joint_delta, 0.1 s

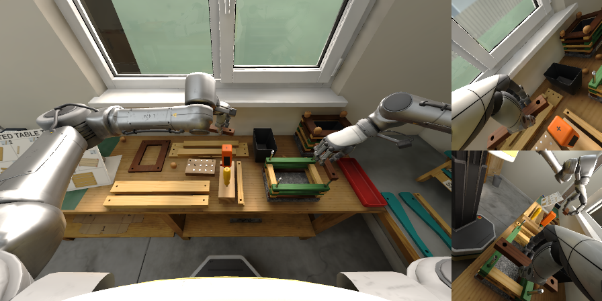R joints 43 91 -48 114 127 -64 -69, 484 -388 212, 0 1 -100, -5 100 1, 18, tips 16 34 134, 25 69 135, 6 68 135, -11 67 131. L joints 71 42 -65 125 47 -87 75, 590 11 281, 0 1 -100, -94 33 0, 18, tips 16 -34 134, 25 -69 135, 6 -68 135, -11 -67 131. Torso joints 738. Base. Head 0 49. Camera 133 -2 674, 66 0 -75, 0 -100 0

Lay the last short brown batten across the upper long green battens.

R510500489500497501503485t497526490i498485495m499493497r500495499 L509468493506523568399485t500473490i498515495m501508497r500505498 T501 B500500500 E499500
